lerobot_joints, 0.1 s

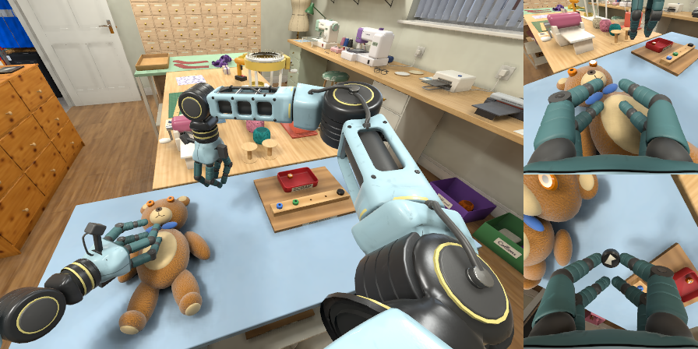R joints 109 48 -110 82 104 -88 105, 533 -290 151, -4 -1 -100, 29 -96 0, 20, tips 19 -18 131, 19 18 131, -19 9 128, -19 -8 129. L joints 98 27 -124 101 119 13 66, 523 -87 118, 39 -85 -34, -91 -42 0, 19, tips 19 18 131, 19 -18 131, -19 -18 131, -19 20 132. Torso joints 642. Base. Head -44 39. Camera 116 -61 553, 55 -54 -64, -70 -72 0
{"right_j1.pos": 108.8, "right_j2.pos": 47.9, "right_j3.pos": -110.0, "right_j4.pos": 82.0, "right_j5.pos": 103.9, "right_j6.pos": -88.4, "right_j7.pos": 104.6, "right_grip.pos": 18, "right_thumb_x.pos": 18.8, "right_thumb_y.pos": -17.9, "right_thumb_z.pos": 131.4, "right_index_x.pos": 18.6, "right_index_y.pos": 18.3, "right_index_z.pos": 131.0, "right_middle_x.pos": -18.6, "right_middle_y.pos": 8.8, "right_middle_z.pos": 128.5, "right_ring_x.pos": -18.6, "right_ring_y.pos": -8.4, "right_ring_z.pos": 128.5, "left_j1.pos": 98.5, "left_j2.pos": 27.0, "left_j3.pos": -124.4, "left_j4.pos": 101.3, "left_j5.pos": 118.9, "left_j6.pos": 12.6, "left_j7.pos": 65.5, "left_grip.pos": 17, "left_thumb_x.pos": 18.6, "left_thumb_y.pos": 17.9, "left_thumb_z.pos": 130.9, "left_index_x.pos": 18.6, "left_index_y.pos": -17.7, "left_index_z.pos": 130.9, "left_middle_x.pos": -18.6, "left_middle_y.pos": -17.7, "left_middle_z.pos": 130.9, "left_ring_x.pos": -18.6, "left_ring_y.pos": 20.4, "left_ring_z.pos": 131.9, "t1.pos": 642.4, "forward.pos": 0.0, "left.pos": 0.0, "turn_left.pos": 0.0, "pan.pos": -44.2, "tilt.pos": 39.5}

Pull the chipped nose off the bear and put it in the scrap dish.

{"right_j1.pos": 111.1, "right_j2.pos": 57.4, "right_j3.pos": -113.5, "right_j4.pos": 84.3, "right_j5.pos": 102.5, "right_j6.pos": -88.5, "right_j7.pos": 107.9, "right_grip.pos": 5, "right_thumb_x.pos": 18.8, "right_thumb_y.pos": -11.8, "right_thumb_z.pos": 129.4, "right_index_x.pos": 18.6, "right_index_y.pos": 8.2, "right_index_z.pos": 128.0, "right_middle_x.pos": -18.6, "right_middle_y.pos": 8.8, "right_middle_z.pos": 128.6, "right_ring_x.pos": -18.6, "right_ring_y.pos": -8.4, "right_ring_z.pos": 128.6, "left_j1.pos": 98.4, "left_j2.pos": 26.9, "left_j3.pos": -124.5, "left_j4.pos": 101.2, "left_j5.pos": 118.9, "left_j6.pos": 12.7, "left_j7.pos": 65.5, "left_grip.pos": 18, "left_thumb_x.pos": 18.6, "left_thumb_y.pos": 17.6, "left_thumb_z.pos": 130.9, "left_index_x.pos": 18.6, "left_index_y.pos": -18.4, "left_index_z.pos": 131.4, "left_middle_x.pos": -18.6, "left_middle_y.pos": -18.4, "left_middle_z.pos": 131.4, "left_ring_x.pos": -18.6, "left_ring_y.pos": 18.3, "left_ring_z.pos": 130.7, "t1.pos": 642.9, "forward.pos": 0.0, "left.pos": 0.1, "turn_left.pos": 0.0, "pan.pos": -44.1, "tilt.pos": 39.5}
